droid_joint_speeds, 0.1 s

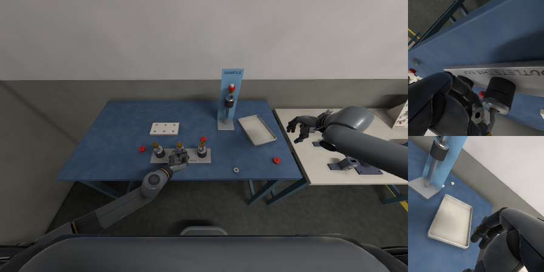R joints -19 94 -2 124 55 -41 47, 500 -401 223, 0 1 -100, 100 0 0, 43, tips 16 17 123, 26 77 124, 6 76 124, -13 40 67. L joints -4 49 -48 104 -69 -14 -19, 495 125 95, 100 -1 1, 0 77 64, 17, tips 19 -31 122, 25 -69 125, 6 -61 122, -14 -43 56. Torso joints 799. Base. Head 0 52. Camera 125 -1 697, 62 0 -79, 0 -100 0

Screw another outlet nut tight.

[-0.02, 0.00, 0.02, 0.00, 0.00, 0.00, 0.00, 0.55, 0.000, 0.000, 0.000, 0.000, 0.000, 0.000, 0.000, 0.000, 0.000, 0.000, 0.000, 0.000, -0.03, -0.01, 0.01, 0.01, -0.04, 0.00, 0.01, 0.98, 0.010, 0.090, 0.030, 0.001, -0.076, 0.025, 0.000, 0.000, 0.000, 0.000, 0.000, 0.000, 0.000, 0.000, 0.000, 0.00, 0.00, 0.00]
